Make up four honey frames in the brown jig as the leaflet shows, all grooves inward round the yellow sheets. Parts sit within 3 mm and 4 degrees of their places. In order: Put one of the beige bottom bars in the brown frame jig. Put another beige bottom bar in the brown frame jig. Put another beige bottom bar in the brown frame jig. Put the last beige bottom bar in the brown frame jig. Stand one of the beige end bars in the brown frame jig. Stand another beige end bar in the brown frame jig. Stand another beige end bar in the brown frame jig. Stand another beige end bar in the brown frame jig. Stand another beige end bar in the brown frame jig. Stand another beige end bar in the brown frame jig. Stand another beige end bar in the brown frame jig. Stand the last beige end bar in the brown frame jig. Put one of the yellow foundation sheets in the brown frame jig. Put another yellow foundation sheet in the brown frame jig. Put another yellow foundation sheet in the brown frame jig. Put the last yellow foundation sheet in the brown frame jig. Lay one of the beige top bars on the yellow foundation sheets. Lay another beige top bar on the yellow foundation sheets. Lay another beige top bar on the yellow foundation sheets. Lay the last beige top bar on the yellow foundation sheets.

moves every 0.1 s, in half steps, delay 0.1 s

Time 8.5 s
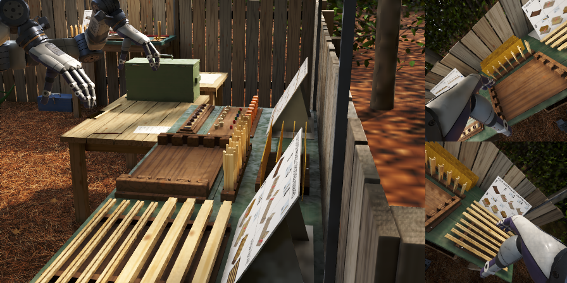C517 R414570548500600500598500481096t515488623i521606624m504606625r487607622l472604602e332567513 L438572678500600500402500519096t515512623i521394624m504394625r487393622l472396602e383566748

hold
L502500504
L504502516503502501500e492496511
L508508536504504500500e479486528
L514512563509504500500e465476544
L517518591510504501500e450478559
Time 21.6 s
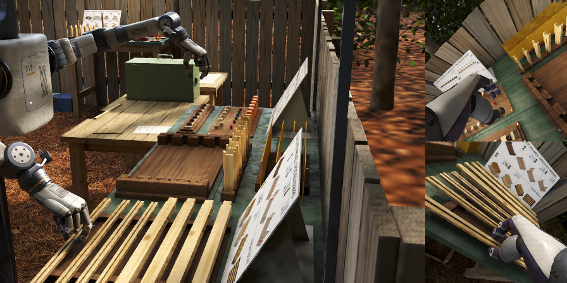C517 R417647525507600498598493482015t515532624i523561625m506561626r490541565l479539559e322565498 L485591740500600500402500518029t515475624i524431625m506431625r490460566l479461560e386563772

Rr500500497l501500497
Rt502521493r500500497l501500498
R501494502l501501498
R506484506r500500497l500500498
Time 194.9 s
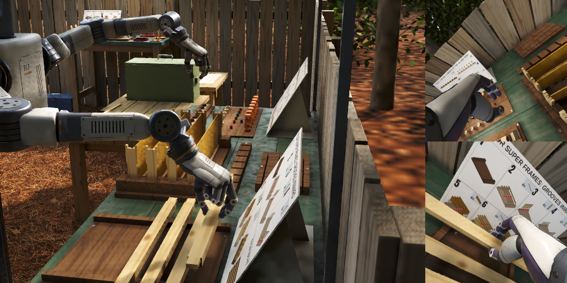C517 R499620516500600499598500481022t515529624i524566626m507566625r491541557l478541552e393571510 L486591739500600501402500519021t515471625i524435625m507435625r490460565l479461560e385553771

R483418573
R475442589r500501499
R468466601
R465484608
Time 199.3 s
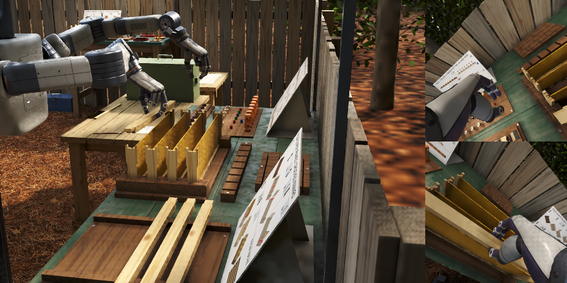C517 R451608662499600496598500481022t516529624i524566626m506566625r490543556l479539553e430558585 L486591739500600500402500519021t515471625i524435625m507435625r490460565l479461560e385552771

R495522491
R496526497
R499522503502500499500
R502516508504500498500
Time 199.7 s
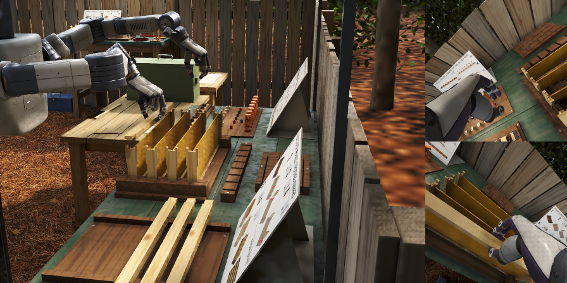C517 R450612661501600498599499483022t516529624i524566626m506566625r490543556l479539553e431560583 L486591739500600501402500519021t515471625i524435625m507435625r490460565l479461560e385552771

R502516504504500500500
R499518498504500500500
R498518496
R499518498
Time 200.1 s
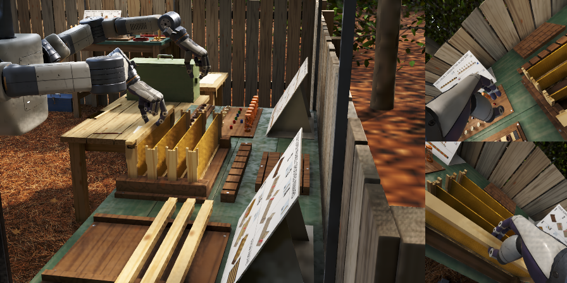C517 R451616661502600501599498483022t516529624i524566626m506566625r490543556l479539553e431563582 L486591739500600500402500519021t515471625i524435625m507435625r490460565l479461560e385552771

hold
hold
R500500500
hold
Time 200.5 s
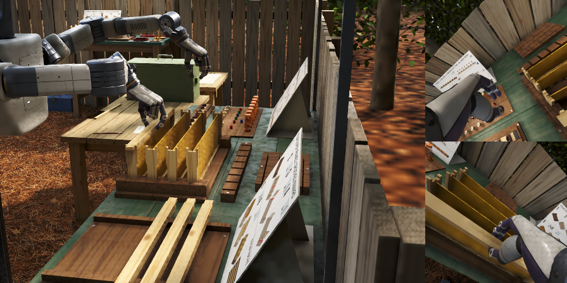C517 R451618661502600501599498483022t516529624i524566626m506566625r490543556l479539553e431563582 L486591739500600501402500519021t515471625i524435625m507435625r490460565l479461560e385552771

hold
Rt501510497i499495498m500495498l500499501
R500502500t500499500i500499500m500499500l500500501
Rt500498500i500502500m500502500l500501500
Rt500496500i500504500m500504500l500501500
Rt500495500i500506500m500506500r500499502l500500501
Rm500505500r500500504l501498503
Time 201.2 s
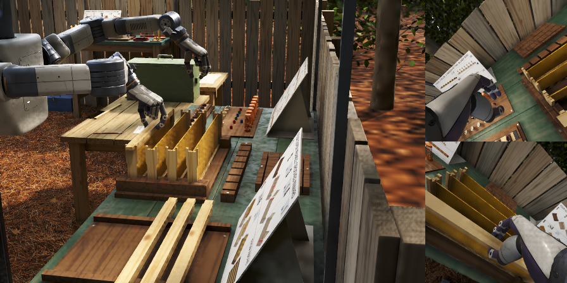C517 R451618661502600501599498483028t515525624i523569625m506568625r490543556l478540553e431563582 L486591739500600501402500519021t515471625i524435625m507435625r490460565l479461560e385552771

Ri500502500m500502500r500498506
Rt500499500r500499503l501499503
Rr500497504
R500498500r500498503
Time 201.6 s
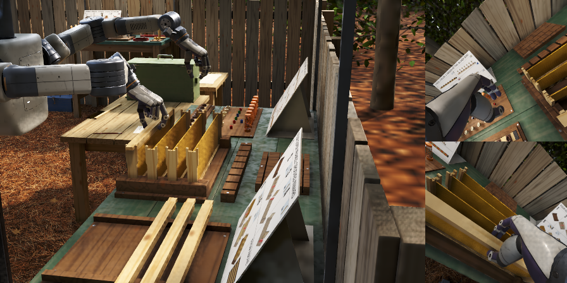C517 R451618661502600501599498483035t515522624i524572626m506572625r490541562l479538557e431563582 L486591739500600500402500519021t515471625i524435625m507435625r490460565l479461560e385552771

R500492500r500499503l500500501
R500480500r500500502l500500501
R502470487
R509462466l500501501
